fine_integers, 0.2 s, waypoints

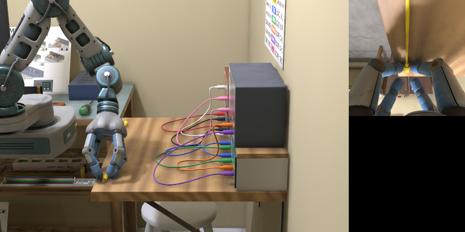R 325 -272 27, 0 -60 -80, 71 -57 43, 28, tips 0 -23 157, 23 0 157, 0 24 158, -24 0 158. Base. Camera 567 -1697 604, -4 96 -29, 100 3 -2
32453,-27186,2659,23329,9636,-3228,2796,0,-2302,15735,2350,0,15712,0,2394,15765,-2395,0,15755,0,0,0

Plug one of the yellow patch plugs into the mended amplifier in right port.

32453,-27184,2151,23338,9666,-3202,2894,0,-2356,15762,2433,0,15763,0,2416,15746,-2425,0,15745,2,0,1
